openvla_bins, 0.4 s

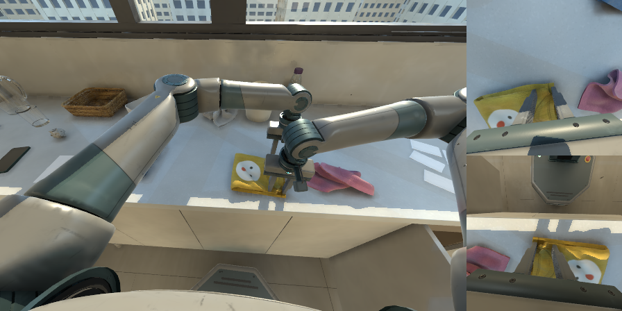R 158 118 556, 2 60 80, -98 -14 12, 39. L 183 22 641, -2 75 67, 98 13 -12, 38. Base. Head 6 47. Camera 515, 0 -67 -74

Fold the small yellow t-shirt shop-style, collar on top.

127 127 128 128 128 128 66 126 128 128 128 128 128 65 128 128 128 128 128
